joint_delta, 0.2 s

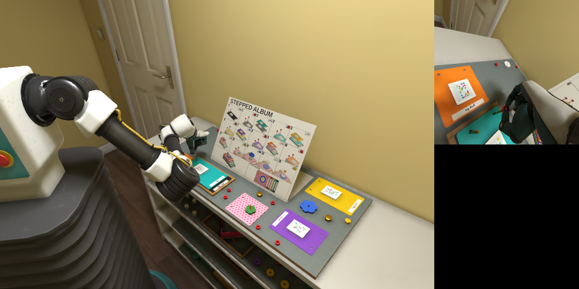R joints -17 40 111 14 -59 40, 378 -423 882, 0 -1 -100, 94 -35 0, 4, tips 17 33 107, 18 59 108, 7 44 66, -10 42 59, -22 41 53. Torso joints 440. Base. Camera -600 -509 1558, 83 -1 -56, -7 -99 -8

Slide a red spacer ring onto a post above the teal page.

R505488488495506490496t501502499i501496498m500500500r500500500l500500500 B500500500
